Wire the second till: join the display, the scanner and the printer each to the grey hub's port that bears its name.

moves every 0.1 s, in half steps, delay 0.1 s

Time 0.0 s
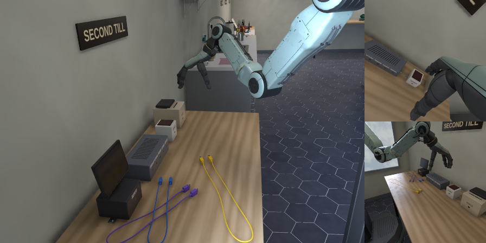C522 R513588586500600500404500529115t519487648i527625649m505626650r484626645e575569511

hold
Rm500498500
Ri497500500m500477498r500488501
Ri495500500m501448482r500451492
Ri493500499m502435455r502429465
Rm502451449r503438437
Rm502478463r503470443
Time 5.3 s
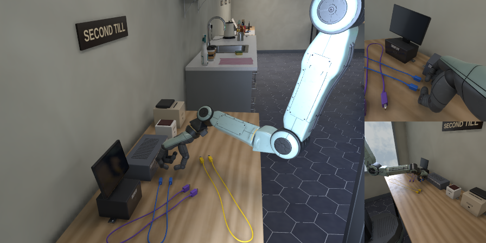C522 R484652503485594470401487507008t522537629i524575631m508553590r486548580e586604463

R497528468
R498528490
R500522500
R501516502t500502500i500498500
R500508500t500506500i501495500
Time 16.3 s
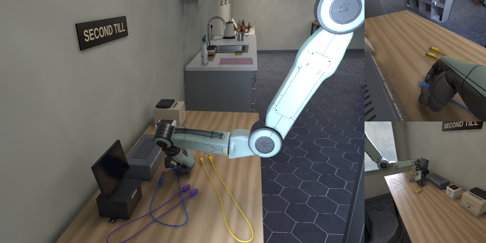C522 R487660522461585537591528531007t523539628i523578632m508552590r487549580e563598461

R489506500i501496499
R488504498500500496500i500497499
R488506497502498490500
R490508498505498482500
R493510499509500474500
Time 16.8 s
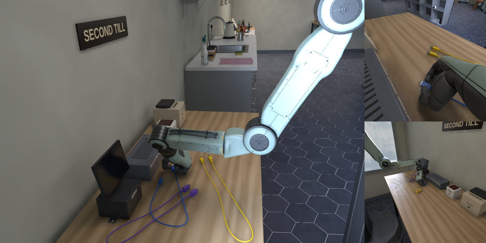C522 R485661521467586538592522532005t522539629i524573630m508552590r487549580e556595462

R496510500510500472500
R500510500510500474500
R500508500506500484500
hold
R503506501499500498500t501508497i502491496m500500498r500500498
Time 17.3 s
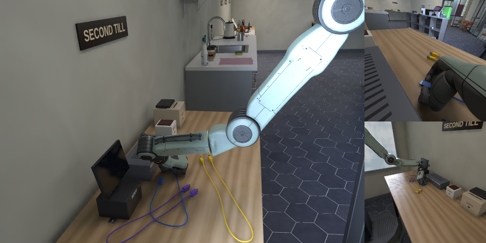C522 R485662522484588545594500533005t523539628i524573630m508552590r487549580e546589462

Rt502518491i504482490m500499496r500500496
Rt503526485i505476484
Ri503477485m500500496r500500496
Ri499476484m500500496r500500497
Rt504525486m500500496r500500497
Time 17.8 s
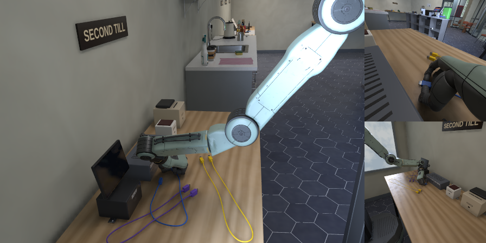C522 R485662522484588544595500533002t522541627i525572630m508552585r487549575e546589463

Rm500500496r500500497
Rm500500496r500501497
hold
R502504499m500500497r500501497
R502498499
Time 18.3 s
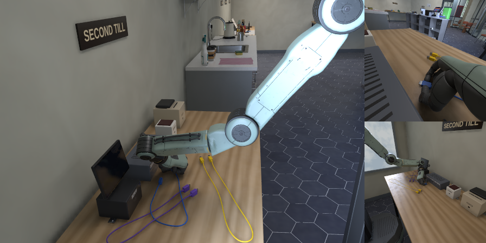C522 R485662522484588544594500533002t522541628i525572631m508552579r487550571e546589463

R502488499m500501498r500501497
R502474499t504524487i504476484m500501498
R502468499t504520490i503480487m500501498r500501498
R500466500t504516492i503483489m500501497r500501497
R498468501t503511495i502487492
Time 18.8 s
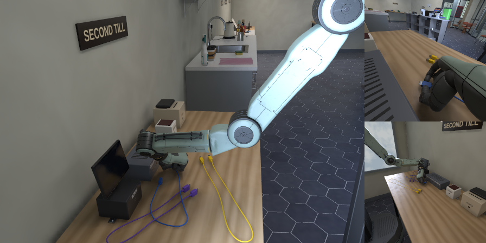C522 R485656521484588544594500533002t521541628i525572631m508553576r487551568e548590462

R500478500t503511495i502488493m500501499r500501499
R500488500
hold
hold
hold
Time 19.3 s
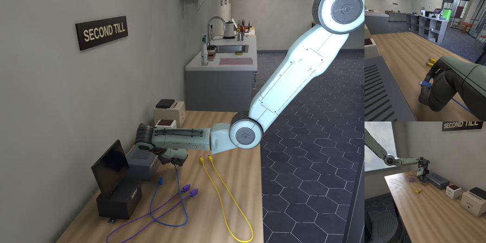C522 R485652522485588544594500533003t523540628i524571631m508554574r487552566e548591462

R502492510500490500500t501510495m500500501r500500501
R504484520499476498500t501510496i502489494
R510478528501466497500
R511476535502458499500
R510484539502452499500t502512494i503487492
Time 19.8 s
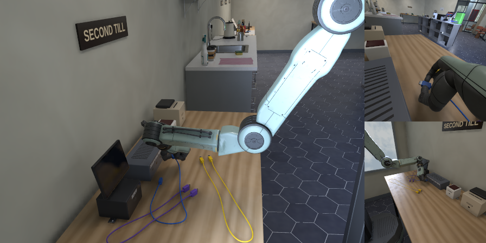C522 R486647527475589539583499555004t523540628i524571631m508554575r486552567e559597461

R511494541502450499500t502514493i503485491
R512498543504450498500t502516492i503483490
R510502544504450498500t503518491i504482489
R509510542502450499500t503520490i503480487
R510516537503452501500
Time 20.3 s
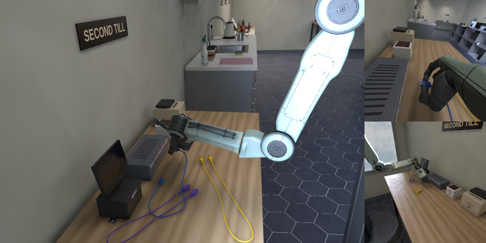C522 R488648538462589524548497588004t523540629i524571631m508554575r486552567e577603460

R507520532503460501500
R507520525503470501500i504481487
R503514516503480501500
R501510508501490502500
R500504504501496502500t502519490i503482488
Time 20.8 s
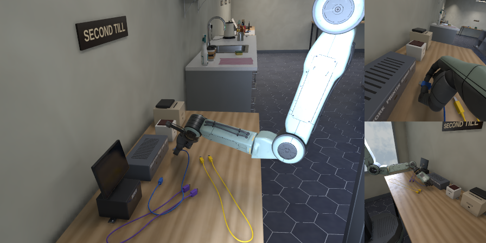C522 R490652544457589515524495597003t523540629i525571631m508554575r486552567e584605460

Rt502514493i502486491m500500499r500500499
Rt501510496i501490494m500501499r500501499
Rt501508496i501491494m500500499
Rm500500501
Rr500499501
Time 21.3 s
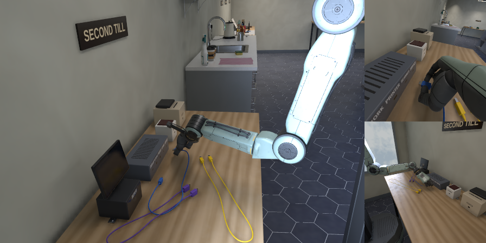C522 R490652544456589515523495597004t523540628i524571630m508554574r486553566e584605460

hold
R490502502
R477506503499502498500
R467510505501504497500
R461510506501504497500
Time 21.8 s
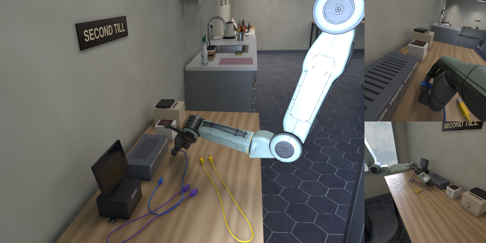C522 R485653545457589516525495597004t523540628i524571630m508554575r486552567e580603462

R467506505
R477502503
R486500504
R490498502
R494500502499502498500
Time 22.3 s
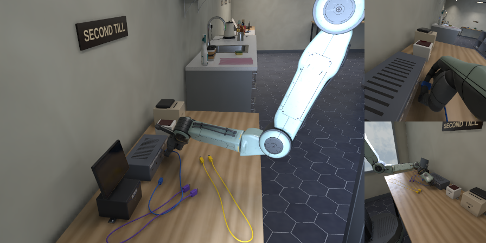C522 R479654546458589516526494596004t523540628i524571630m508554575r486552567e574602464

R496502502
R497504503498502501500
R497504503496502502500t501509497i502491495
R494500502494504502500t501511496i502490494
R494498501494504502500t502513495i503488493
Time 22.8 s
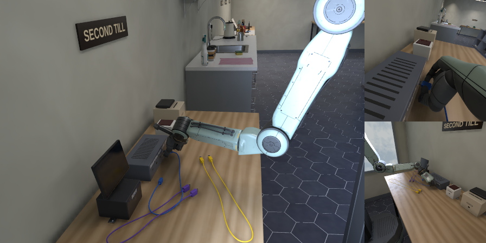C522 R479655547458590515529497596004t523540628i524571630m508554575r486552567e572601465

R492498501494504502500t502515494i503485492
R490498502494506501500t503517492i503484490
Rt504519491i503482489
Rt504520490i503481488
hold
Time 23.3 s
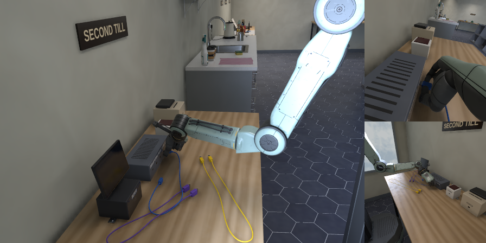C522 R478655546458590513532501595004t522540628i524571630m508554575r486552567e571600466

hold
R498498501
R504498498
R505496496508494499500
R504494494512488497500t503519491i503482489
